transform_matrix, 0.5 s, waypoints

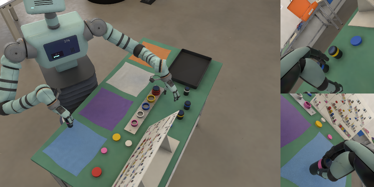R 430 -129 96, 0 0 -100, 90 43 0, 22, tips 12 22 104, 18 57 105, 3 57 105. L 567 449 97, -1 0 -100, -94 -33 1, 63, tips 13 -2 105, 18 -78 106, 4 -78 105. Base. Camera 1206 -125 1103, -56 33 -76, 50 87 0
right matrix: -0.426 0.905 0.000 0.430 0.905 0.426 -0.001 -0.129 -0.001 0.000 -1.000 0.096; gripper: 0.022; thumb: 0.012 0.022 0.104; index: 0.018 0.057 0.105; middle: 0.003 0.057 0.105
left matrix: 0.335 -0.942 -0.009 0.567 -0.942 -0.335 0.000 0.449 -0.003 0.009 -1.000 0.097; gripper: 0.063; thumb: 0.013 -0.002 0.105; index: 0.018 -0.078 0.106; middle: 0.004 -0.078 0.105
base: 0.000 0.000 0.000

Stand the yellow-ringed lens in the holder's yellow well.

right matrix: -0.426 0.905 0.000 0.430 0.905 0.426 0.000 -0.129 0.000 0.000 -1.000 0.097; gripper: 0.008; thumb: 0.015 0.049 0.094; index: 0.017 0.038 0.098; middle: 0.004 0.048 0.102
left matrix: 0.343 -0.939 -0.002 0.653 -0.939 -0.343 -0.003 0.457 0.002 0.003 -1.000 0.090; index: 0.018 -0.076 0.106; middle: 0.004 -0.077 0.105
